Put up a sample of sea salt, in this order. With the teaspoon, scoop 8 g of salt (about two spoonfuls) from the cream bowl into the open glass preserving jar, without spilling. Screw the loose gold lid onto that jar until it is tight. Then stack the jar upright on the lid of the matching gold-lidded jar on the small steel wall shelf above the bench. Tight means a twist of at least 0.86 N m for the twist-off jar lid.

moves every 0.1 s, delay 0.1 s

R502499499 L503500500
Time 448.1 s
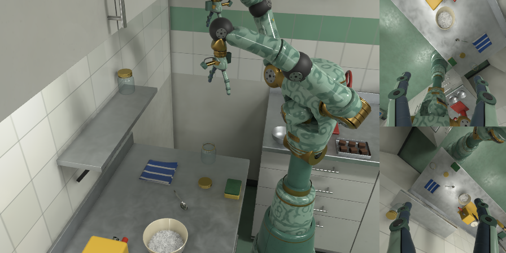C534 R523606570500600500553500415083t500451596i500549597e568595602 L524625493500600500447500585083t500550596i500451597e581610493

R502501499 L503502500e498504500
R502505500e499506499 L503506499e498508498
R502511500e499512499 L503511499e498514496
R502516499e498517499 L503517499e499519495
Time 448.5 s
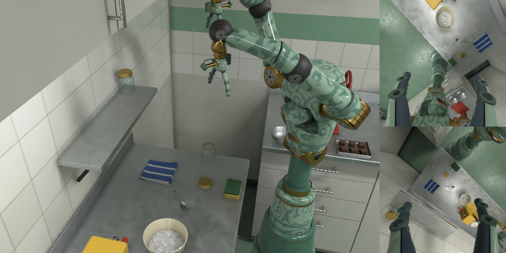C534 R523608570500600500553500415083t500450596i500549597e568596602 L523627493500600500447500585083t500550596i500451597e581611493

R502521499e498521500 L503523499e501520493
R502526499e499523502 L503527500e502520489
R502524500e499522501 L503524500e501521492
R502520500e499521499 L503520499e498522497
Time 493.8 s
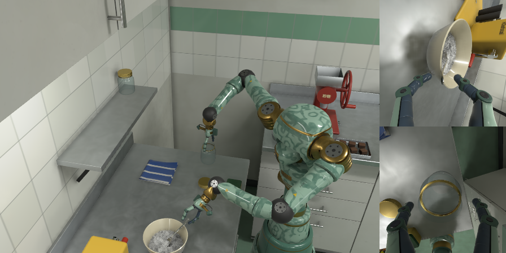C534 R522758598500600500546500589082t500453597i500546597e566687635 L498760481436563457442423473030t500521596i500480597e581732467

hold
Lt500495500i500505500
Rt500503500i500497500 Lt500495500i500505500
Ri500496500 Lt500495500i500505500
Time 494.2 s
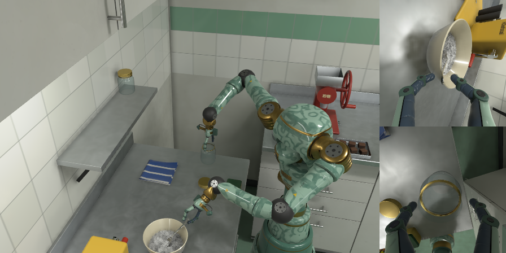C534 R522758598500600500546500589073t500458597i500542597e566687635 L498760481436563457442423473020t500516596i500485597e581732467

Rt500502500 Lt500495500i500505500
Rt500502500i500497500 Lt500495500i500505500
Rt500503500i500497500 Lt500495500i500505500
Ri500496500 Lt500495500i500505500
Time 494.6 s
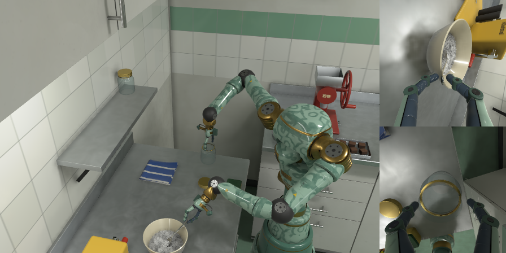C534 R522758598500600500546500589066t500461597i500538597e566687635 L498760481436563457442423473009t500509596i500490597e581732467

Rt500503500 Lt500495500i500505500
Ri500496500 Lt500495500i500505500
Rt500503500i500496500 Lt500498499i500503499
Rt500497500 Lt500495497i500508496
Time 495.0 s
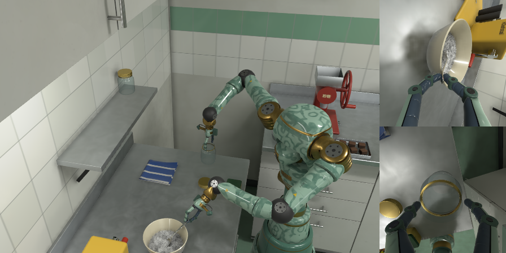C534 R522758598500600500546500589059t500464597i500534597e566687635 L498760481436563457442423473000t500505597i500494598e581732467

Rt500497500i500496500 Lt500491495i500514492
Ri500496500 Lt500489494i500516490
Ri500496500 Li500515491
Ri500496500
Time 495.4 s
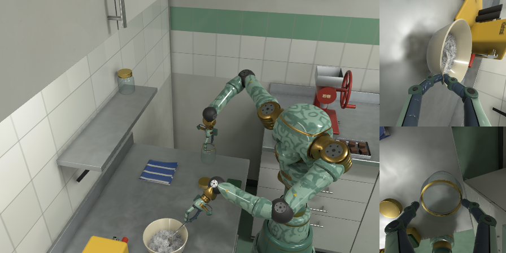C534 R522758598500600500546500589058t500461597i500530597e566687635 L498760481436563457442423473000t500504596i500495596e581732467

Ri500496500 Li500515492
Ri500496500
Ri500495500
Rt500502500i500500499
Rt500508500i500493499
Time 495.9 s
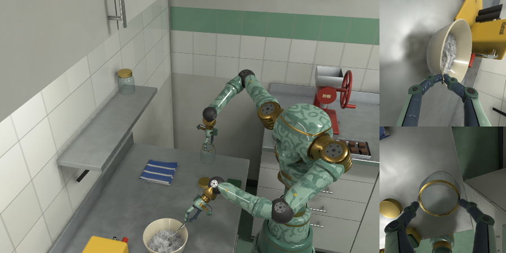C534 R522758598500600500546500589055t500461597i500527597e566687635 L498760481436563457442423473000t500504596i500495596e581732467

Rt500513500i500487497
Rt500515500i500481496
hold
Rt500514499i500479495
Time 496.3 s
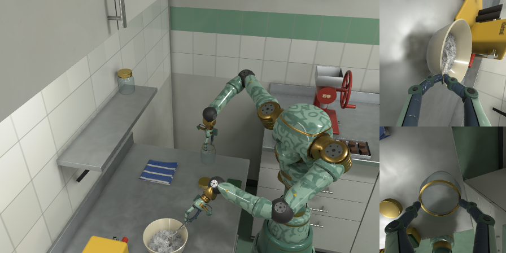C534 R522758598500600500546500589051t500464596i500527597e566687635 L498760481436563457442423473000t500504596i500495596e581732467

hold
Ri500480495
hold
R502499499
hold
hold
hold
hold
hold
hold
hold
hold
hold
hold
hold
hold
hold
hold
hold
hold
hold
hold
hold
hold
hold
hold
hold
hold
hold
hold
Ri500481496
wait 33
R501495500 L502496499501500500500
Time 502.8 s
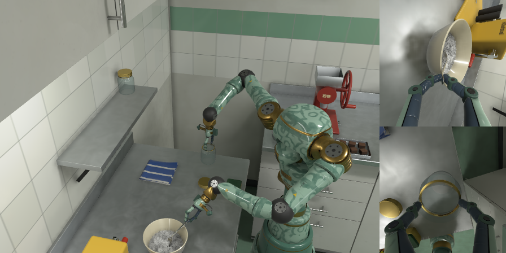C534 R522758598500600500546500589051t500465596i500527597e566687635 L498760481436563457442423473000t500504596i500495596e581732467

R501490500 L502493498502500499500
R502482500 L503489497504500497500
R501477498 L503485496505500495500
R499477491 L503482495506501495500
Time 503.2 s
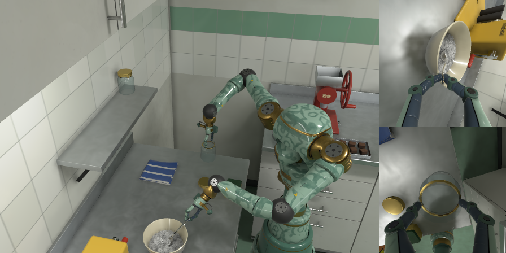C534 R522753598500600500547500589051t500465596i500527597e568686635 L499757480438567459440426470000t500504596i500495596e581731466

R496482483 L503482495507501495500
R492489470 L503483495506502495500
R488495460 L504486493505504495500
R486498455 L504490491503507496500t500489494i500514493
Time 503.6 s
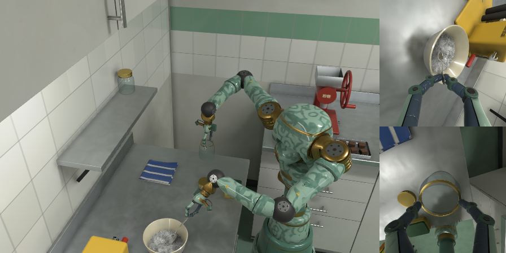C534 R519747588500600500546500589051t500465596i500527597e563688634 L500750478442575467433434466000t500504596i500495596e580727463

R486499453 L503492489502511497500
R487500452 L504494488501514498500
R487500453 L504495488501515498500
R487499453 L504495488501514498500
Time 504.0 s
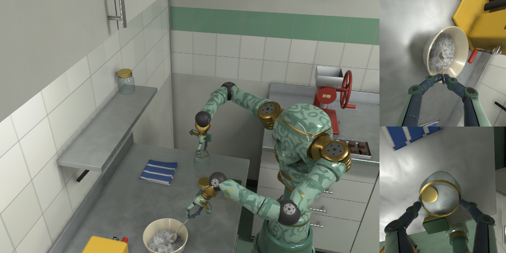C534 R513747568500600500546500589051t500465596i500527597e545699625 L501747474441578480426438476000t500504596i500495596e583724458

R486499453e464522461 L504495488500514498500
R486499453e467515458 L503495488500515498500
R487499453e471513456 L503496487501515497500
R487499453 L504496488501514497500
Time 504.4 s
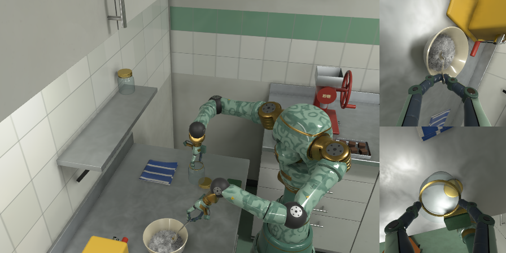C534 R507747548500600500546500589051t500465596i500527597e531708609 L501746469441581493420441492000t500504596i500495596e586722454

R487500453 L504496489500513498500
R486499454 L503496492500510499500
R486499454 L502497494500507499500
R487500455 L502499497
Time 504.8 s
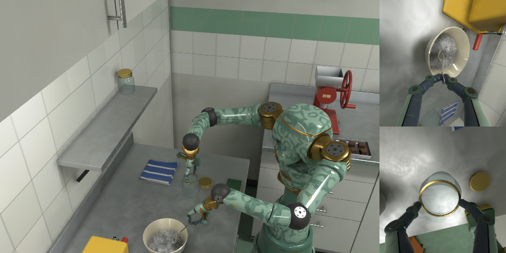C534 R500747527500600500546500589051t500465596i500527597e522712589 L502744465443582504418443506000t500504596i500495596e588720451

R488502458
R492506468
R495511480500500501500
R498515491
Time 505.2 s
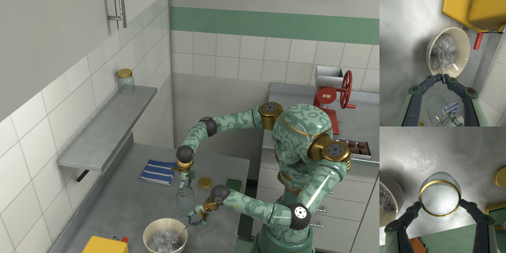C534 R496750511500600500546500589051t500465596i500527597e519713571 L502745464444583505418444507000t500504596i500495596e588720451

R500516498
R502513501
R502509501
R501505500
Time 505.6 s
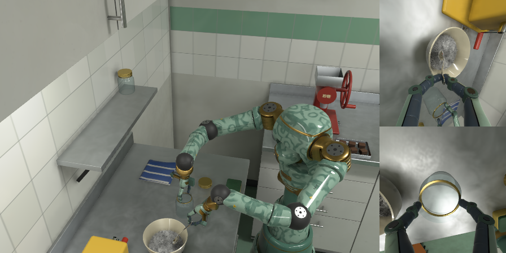C534 R496756510500600500546500589051t500465596i500527597e520716569 L502745464444583505418444507000t500504596i500495596e588720451

R501502500
hold
hold
hold
hold
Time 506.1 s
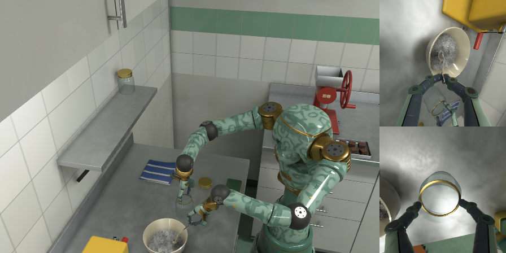C534 R495758510500600500546500589051t500465596i500527597e520717568 L502745464444583505418444507000t500504596i500495596e588720451

hold
L502499501
hold
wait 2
R502500500t500507500i500490499
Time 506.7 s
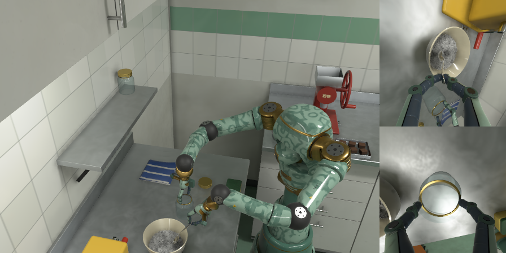C534 R495758510500600500546500589051t500465596i500527597e520717568 L502745464444583505418444507000t500504596i500495596e588720451

Rt500499500i500499500 L502501500
Rt500498500i500502500 L502503500
Rt500496500i500504500 L501504500
R501500501t500492500i500513500 L501505501
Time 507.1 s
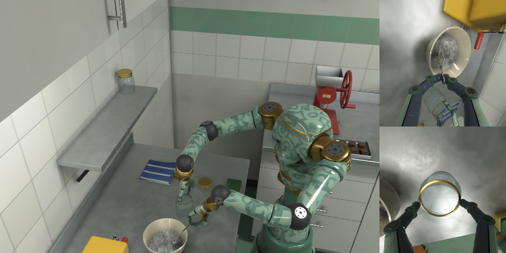C534 R496758510500600500546500589054t500463596i500528597e520717568 L503745464444583505418444507000t500504596i500495596e588720451

Rt500487500i500521500 L502505501
Rt500490500 L502505500
Ri500510499 L502504500
L502505501
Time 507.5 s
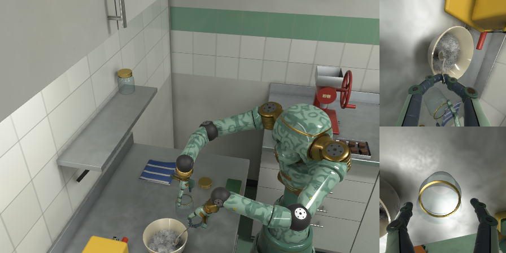C534 R495758510500600500546500589083t500451596i500547597e520717569 L503748464444583505418444507000t500504596i500495596e589721451

L502505501
R501498500t500501500 L501505500
L501505500
R502496500 L501505500501500499500
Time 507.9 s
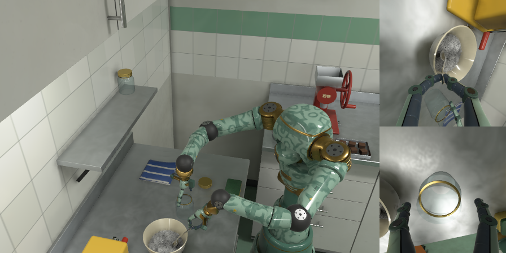C534 R495758510500600500546500589083t500450596i500549597e520717568 L503750464444583505418444507000t500504596i500495596e589722451

R502495500 L502504500
R501494501 L501504501500500501500
R501493501 L499504501500500503500
R501493500 L498504501500500503500
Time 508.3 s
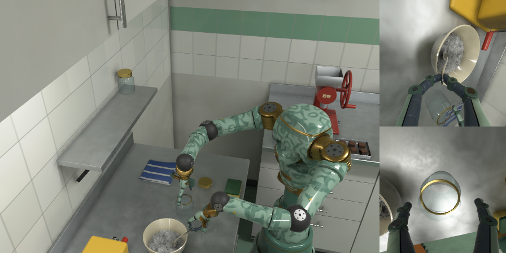C534 R496756510500600500546500589083t500451596i500549597e520716569 L502753464444583505418444507000t500504596i500495597e589723452

R501494500 L498503500500500503500
R502494500 L497503500500500503500
R502493501 L497503501500500503500
R501493501 L498503501500500503500
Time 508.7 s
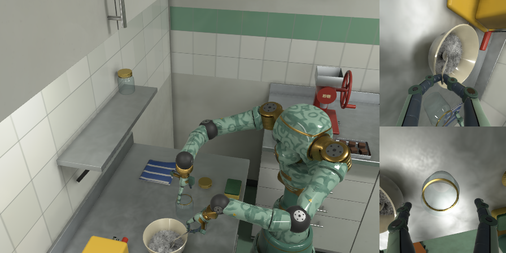C534 R496754510500600500546500589083t500451596i500549597e520715568 L501755464440580505420440507000t500504596i500495597e589725452

R501494500 L498503501501500503500
R502494500 L497503501501500503500
R502494500 L497503501500500503500
R501493501 L497503501500500503500
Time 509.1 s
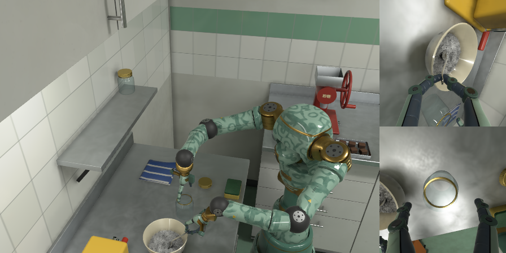C534 R496752510500600500546500589083t500451596i500549597e520714568 L499756465437578506423437506000t500504596i500495597e589726453

R501493501 L497503501500500503500
R501494500 L497502501500500503500
R501494500 L497502501501500503500
R501493500 L497502500501500503500
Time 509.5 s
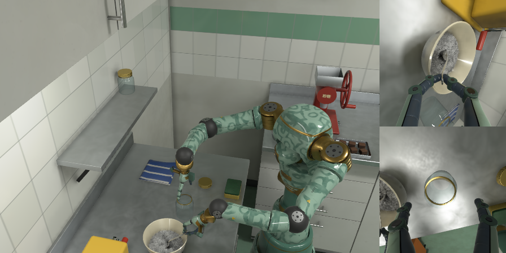C534 R495749510500600500546500589083t500451596i500549597e519713568 L497758465434575506425434507000t500503596i500495597e589727454

R502493501 L497502501500500503500
R502495500 L497502501500500503500
R501496500 L497502501500500502500e496497502
L497501501500500502500e496495501
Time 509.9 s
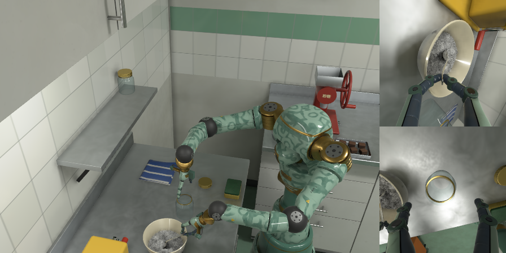C534 R496747510500600500546500589083t500451596i500549597e519712568 L495759465431572506428431506000t500503596i500495597e588729455

L499501501500500502500e497496501
L500500501
hold
hold
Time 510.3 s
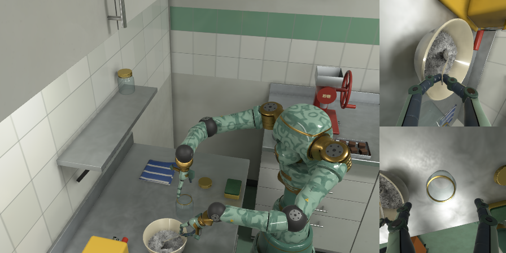C534 R495746510500600500546500589083t500451596i500549597e519712568 L494760465429570506430429506000t500503596i500495597e588727455

hold
Li500515492
hold
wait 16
R504498506 L502499500500500501500
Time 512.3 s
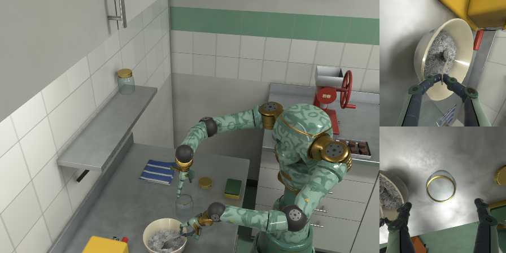C534 R495747510500600500546500589083t500451596i500549597e519712568 L494760465429570506430429506000t500503596i500495597e588727455

R507498512 L502500500501500503500e501499498
R511498522 L502500501501500505500e502499497
R515498529500499500500 L503499501501500506500
R516500532500496500500 L503500500500500507500e506501496
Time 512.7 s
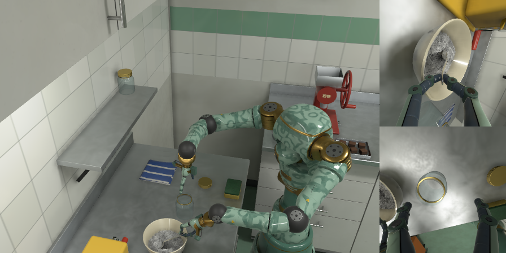C534 R498746517500600500546500589083t500451596i500549597e519712574 L494760465426567507434425505000t500503596i500495597e589727454

R516502531500492500500 L503499500500500507500
R515506528500487500500 L504498500501500507500
R514509525500483500500 L505498500501500507500e506502496
R513512523501481500500 L505498500501500508500e506500495
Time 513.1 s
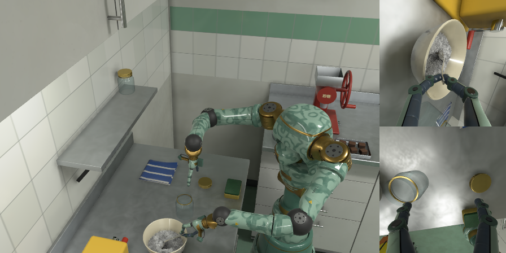C534 R504748529500600500533501595083t500451596i500549597e522713588 L495760465419559507442419505000t500504596i500495597e592728452

R513512522500481500500 L505498500501500508500e506502496
R513511523500481500500 L505498500501500507500e507503497
R514511523500481500500 L505497500501500508500e507505498
R514512523500482500500 L506497500501501509500e508508499
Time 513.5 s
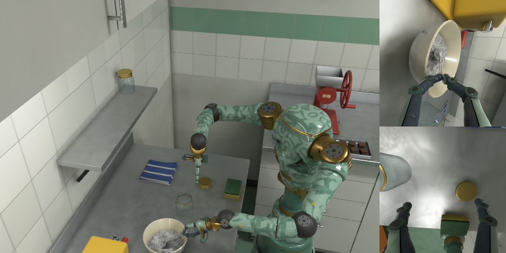C534 R509753539500600500505500600083t500451596i500549597e526713599 L496759465413549507451413504000t500504596i500495596e595729450

R513512522500483500500 L507497500501501509500
R512513521501486500500 L507495499501500510500
R512515520501490500500 L508494499501500511500
R511516518500494500500 L508494499502500512500
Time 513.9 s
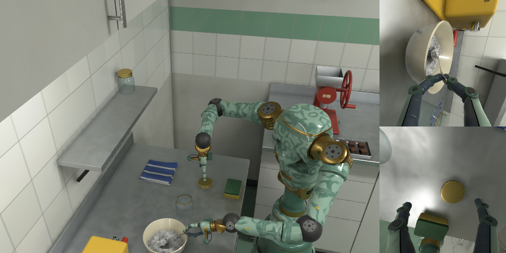C534 R514759549500600500482500598083t500451596i500549597e531711609 L498757465407537509464407503000t500504596i500495596e600734450

R509516516 L508494499502500512500
R507512511 L508494499501500512500
R505507507 L508493499501500512500
R503503503 L507493499502500512500
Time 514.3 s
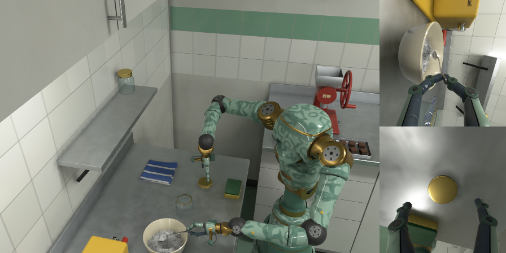C534 R517765555500600500478500598083t500451596i500549597e535710614 L501755465402520509480402502000t500504596i500495596e605741452

L506494500502500513500
L505494500501500513500
L505494499501500513500
L505494499502500513500
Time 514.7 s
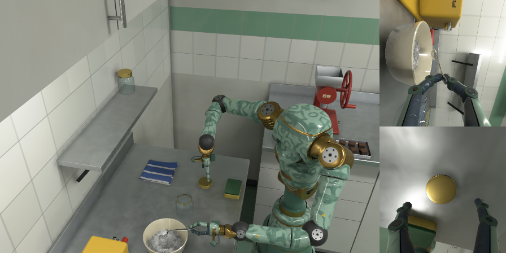C534 R517766556500600500478500598083t500451596i500549597e535710615 L503752464400501509499400500000t500504596i500495596e609747457

L505493500502500513500
L504495500501500510500
L504496499501499507500
L503498500500499504500
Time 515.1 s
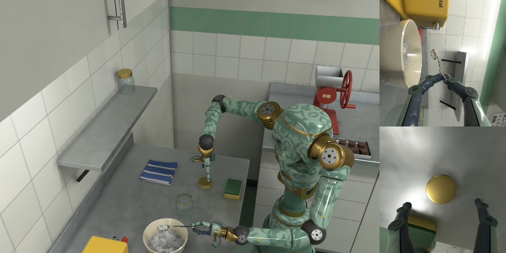C534 R517766556500600500478500598083t500451596i500549597e535710615 L504750464402485509515401498000t500504596i500495596e610752462

L502499500500500502500
hold
hold
hold
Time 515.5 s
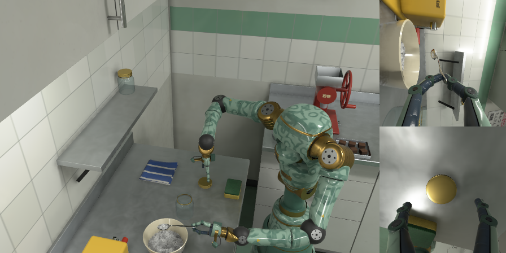C534 R517766556500600500478500598083t500451596i500549597e535710615 L505749464402482509518402498000t500504596i500495596e610753464

hold
hold
hold
hold
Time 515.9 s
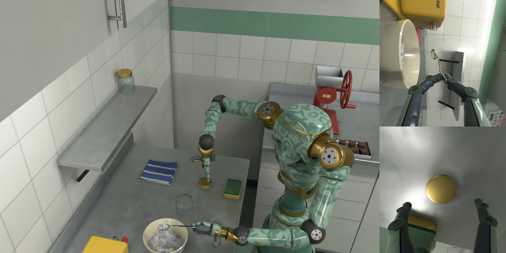C534 R517766556500600500478500598083t500451596i500549597e535710615 L505749464402482509517402498000t500504596i500495596e610753463

hold
hold
hold
hold
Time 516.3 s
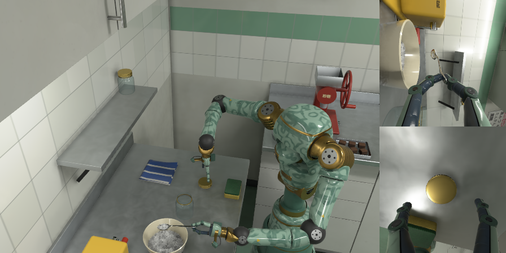C534 R517766556500600500478500598083t500451596i500549597e535710615 L505749464402482509517402498000t500504596i500495596e610753463

hold
hold
hold
hold
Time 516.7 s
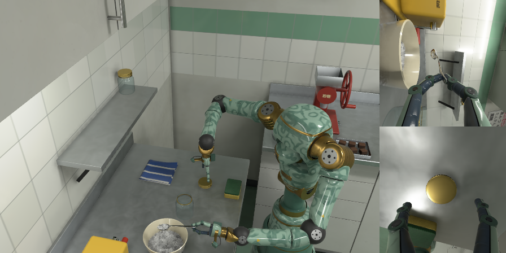C534 R517766556500600500478500598083t500451596i500549597e535710615 L505749464402482509517402498000t500504596i500495596e610753463

hold
hold
hold
hold
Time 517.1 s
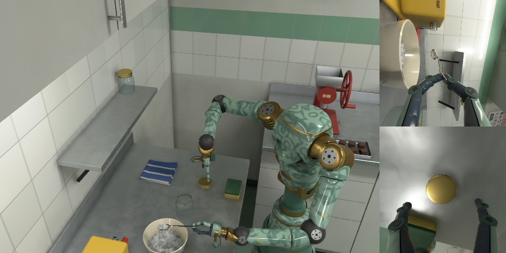C534 R517766556500600500478500598083t500451596i500549597e535710615 L505749464402482509517402498000t500504596i500495596e610753463

hold
R501501500 L503498502
R501504500 L504498506500501500500
R501508500 L508499512
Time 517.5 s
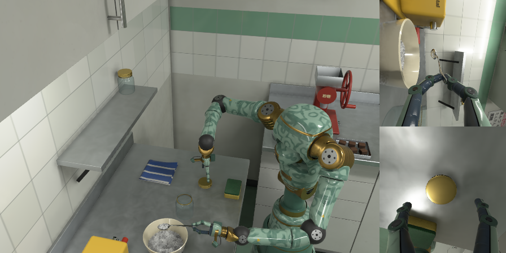C534 R517767556500600500478500598083t500451596i500549597e535710615 L505749465402483509517402498000t500504596i500495596e610753464

R501511500 L511499517500502500500
R501511500 L513499521500503500500t500488493i500514493
R501511500 L514499524500503500500
R501511500 L515499526500503500500
